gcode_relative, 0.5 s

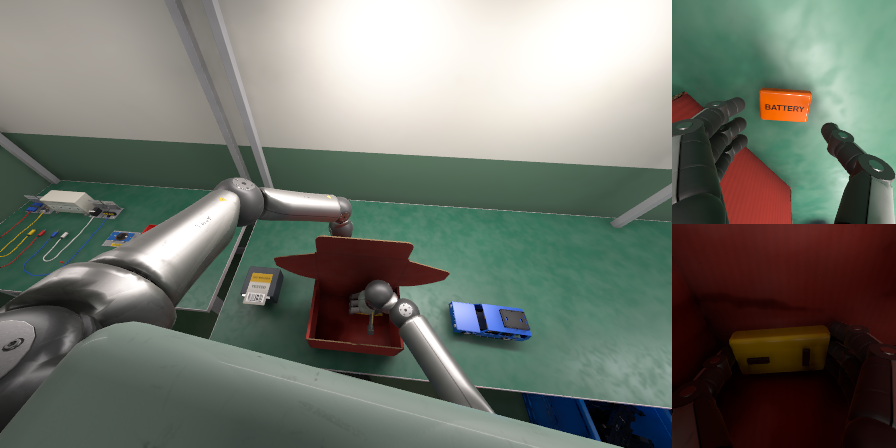R 408 -43 754, 17 3 -99, -13 99 1, 99, tips 0 -62 145, 23 54 146, 0 54 146, -23 54 147. L 534 75 784, -5 -7 -100, 87 -49 -1, 82, tips 0 51 145, 23 -49 147, 0 -49 147, -23 -49 147. Base. Head 12 52. Camera 129 16 1581, 60 13 -79, 21 -98 0

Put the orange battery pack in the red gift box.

T1 G91 G1 X0.0 Y0.0 Z0.0 A0.0 B0.0 C0.0 S110.5
T1 M100 (thumb) 0.0 -3.5 -0.1
T1 M100 (index) 0.0 9.1 0.1
T1 M100 (middle) 0.0 8.3 0.1
T1 M100 (ring) 0.0 8.4 0.1
T2 G91 G1 X0.0 Y0.0 Z0.0 A0.0 B0.0 C0.0 S81.7
